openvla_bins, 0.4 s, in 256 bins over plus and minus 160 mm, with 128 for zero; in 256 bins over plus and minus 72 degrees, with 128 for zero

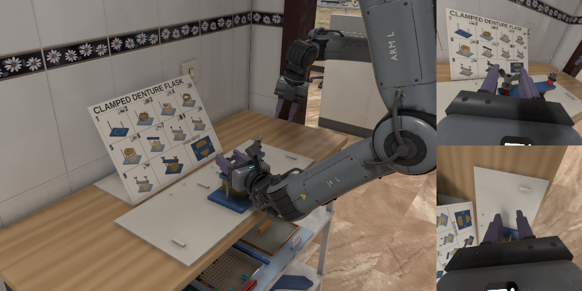R 211 -95 1235, -16 82 54, 93 30 -19, 32. L 26 33 1012, -49 -39 78, 87 -22 44, 43. Base. Camera 633, -1 -90 -44

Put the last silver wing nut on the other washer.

128 128 128 128 128 128 86 128 133 131 128 128 128 90 128 128 128
